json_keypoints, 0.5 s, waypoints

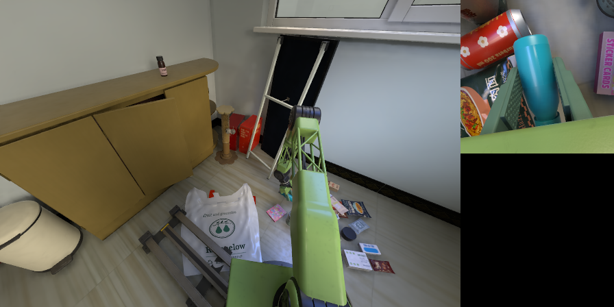R 723 -158 53, -27 -42 -87, -84 55 0, 38. Base. Head 8 42. Camera 23 206 1096, 74 10 -67, 14 -99 0
{"arm": {"points": [756.0, -107.9, 156.8, 748.0, -173.9, 52.7, 699.0, -142.0, 52.6]}, "base": [0.0, 0.0, 0.000], "head": [0.140, 0.734]}

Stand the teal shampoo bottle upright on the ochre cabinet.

{"arm": {"points": [756.3, -108.5, 300.7, 743.0, -171.3, 196.6, 704.1, -145.9, 196.6]}, "base": [0.1, 0.0, 0.000]}
